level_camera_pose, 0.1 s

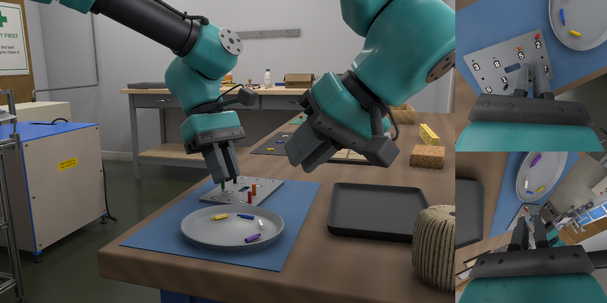R 95 119 504, -61 73 32, -78 -48 -39, 14. L -7 183 647, 29 86 -41, -81 0 -58, 12. Camera 224, 0 22 98, 100 2 0
R524530376439573532422452461014 L498546412529586459419500442012

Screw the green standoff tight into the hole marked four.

L498546412538588472441499419012
